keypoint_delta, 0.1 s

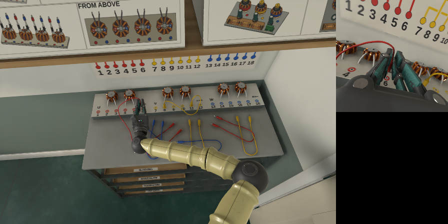R -167 865 612, -7 1 100, 100 -2 7, 10. Base. Camera 965, -2 84 54, 100 3 0

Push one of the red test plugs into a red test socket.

R501503501505500501496501501 B500500500
